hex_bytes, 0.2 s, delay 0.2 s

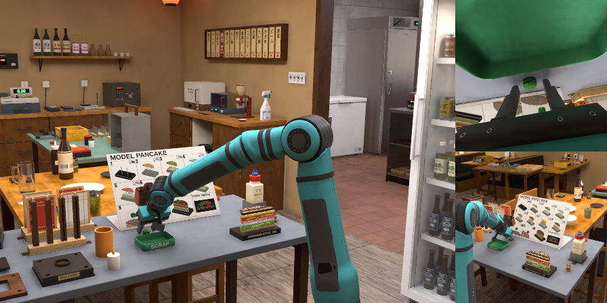R -290 623 1731, -36 77 52, -82 0 -57, 46. Base. Camera 645, 0 19 98, 100 -1 0

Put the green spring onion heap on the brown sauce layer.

80080080080080080095B800800800
